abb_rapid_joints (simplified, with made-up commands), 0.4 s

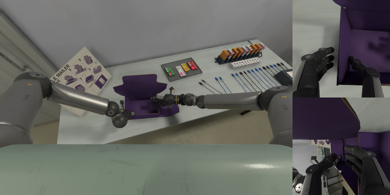R joints 61 43 -119 86 15 23 -134, 500 -52 104, 22 89 -40, 8 -43 -90, 20, tips 0 -20 145, 23 16 146, 0 18 146, -23 18 146. L joints 68 31 -126 111 -34 -64 -114, 429 138 45, 53 2 -85, 7 -100 1, 35, tips 0 27 144, 23 -27 146, 0 -26 146, -23 -27 146. Torso joints 871. Base. Head 0 60. Camera 118 -1 801, 50 0 -87, 0 -100 0
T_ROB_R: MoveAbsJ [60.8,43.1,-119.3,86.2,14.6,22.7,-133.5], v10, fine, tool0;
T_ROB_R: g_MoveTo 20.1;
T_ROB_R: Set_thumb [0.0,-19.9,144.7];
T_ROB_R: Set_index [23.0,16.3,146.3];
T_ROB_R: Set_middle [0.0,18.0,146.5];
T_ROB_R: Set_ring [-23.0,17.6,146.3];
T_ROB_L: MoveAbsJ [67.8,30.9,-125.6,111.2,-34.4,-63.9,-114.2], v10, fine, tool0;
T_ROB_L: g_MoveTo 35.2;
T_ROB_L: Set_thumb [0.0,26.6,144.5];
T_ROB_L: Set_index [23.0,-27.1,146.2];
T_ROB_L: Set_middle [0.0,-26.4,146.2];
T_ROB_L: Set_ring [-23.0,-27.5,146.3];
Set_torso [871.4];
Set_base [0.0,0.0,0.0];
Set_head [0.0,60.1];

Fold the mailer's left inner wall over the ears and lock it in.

T_ROB_R: MoveAbsJ [59.4,42.5,-119.0,84.2,14.8,24.2,-132.2], v30, fine, tool0;
T_ROB_R: g_MoveTo 20.2;
T_ROB_R: Set_thumb [0.0,-20.2,144.9];
T_ROB_R: Set_index [23.0,45.7,149.3];
T_ROB_R: Set_middle [0.0,17.7,147.0];
T_ROB_R: Set_ring [-23.0,18.3,146.4];
T_ROB_L: MoveAbsJ [67.6,30.3,-126.4,109.9,-33.3,-63.5,-114.7], v20, fine, tool0;
T_ROB_L: g_MoveTo 16.2;
T_ROB_L: Set_thumb [0.0,17.8,142.3];
T_ROB_L: Set_index [23.0,-25.0,146.2];
T_ROB_L: Set_middle [0.0,-24.3,146.1];
T_ROB_L: Set_ring [-23.0,-25.4,146.2];
Set_torso [870.2];
Set_base [-0.1,0.1,0.0];
Set_head [0.2,59.9];
